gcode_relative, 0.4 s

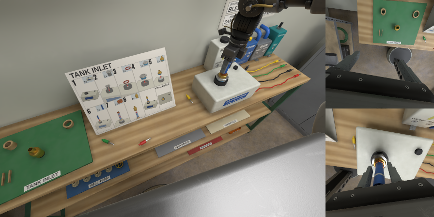R 550 -463 196, 0 0 -100, 48 -88 0, 42. L 355 534 382, 0 0 -100, 0 -100 0, 110. Base. Camera 120 -22 642, 55 -17 -82, -30 -95 0

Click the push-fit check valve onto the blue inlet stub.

T1 G91 G1 X-2.7 Y10.6 Z77.0
